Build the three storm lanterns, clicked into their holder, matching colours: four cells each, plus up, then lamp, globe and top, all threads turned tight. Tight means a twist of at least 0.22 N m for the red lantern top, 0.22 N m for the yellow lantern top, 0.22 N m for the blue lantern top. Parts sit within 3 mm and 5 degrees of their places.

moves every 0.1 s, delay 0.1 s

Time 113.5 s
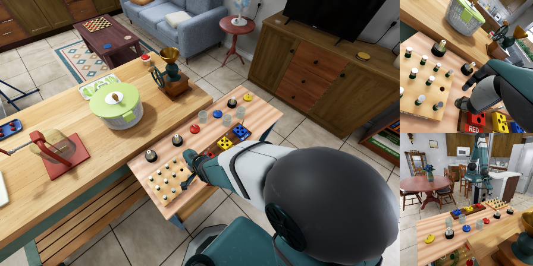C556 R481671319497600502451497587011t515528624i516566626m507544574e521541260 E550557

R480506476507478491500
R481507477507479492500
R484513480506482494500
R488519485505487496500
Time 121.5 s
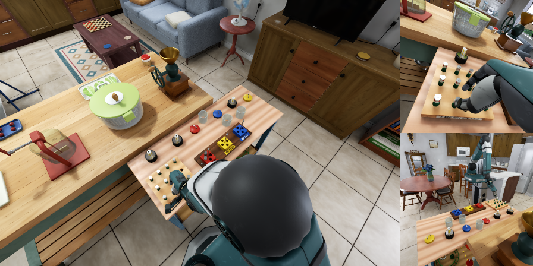C556 R464681300470595492467498594012t515528625i515566626m506543574e508547261 E550557

R500517499
R500509500
hold
hold
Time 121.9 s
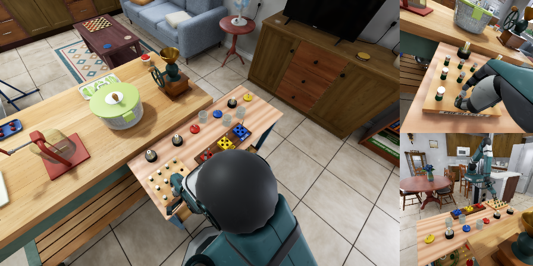C556 R463688300470595492467498594012t515528625i515566626m506543574e504553265 E550557

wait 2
Rt500507500i500494500
hold
Rt500507500i500494500
Rt500507500i501493500
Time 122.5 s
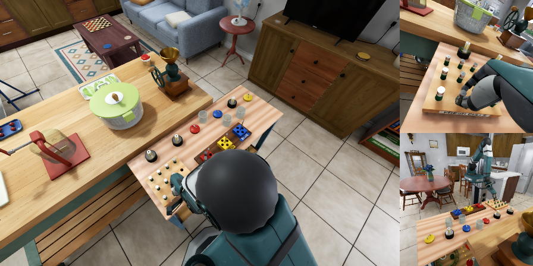C556 R463687300470595492466498594004t515533625i515561626m506544574e504553265 E550557

Rt500503499i500497499
Rt500506498i501494498m500500499
Rt501510496i502490496m500500497
Rt501512496i502489496
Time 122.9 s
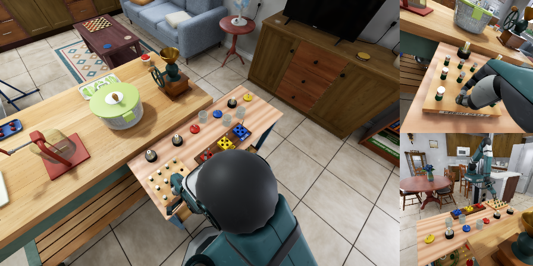C556 R463687300470595492466498594002t515535625i516559626m506544574e504553265 E550557

R501498500m500500497
R501493500m500500497
R501486500m500500497
R502478501500501500500
